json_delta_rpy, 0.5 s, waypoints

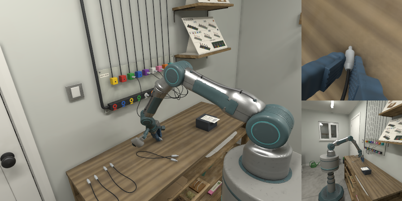R 686 -112 19, 12 -46 -88, -17 86 -47, 11. Base. Camera -81 679 716, 67 -66 -35, -72 -69 -9

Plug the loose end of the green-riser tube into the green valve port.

{"arm": {"position": {"x": 3.1, "y": 4.5, "z": 27.1}, "rotation": {"roll": 0.0, "pitch": -0.1, "yaw": 0.0}, "grip": 0.00}, "base": {"forward": 0.1, "left": 0.0, "turn_left": 0.0}}
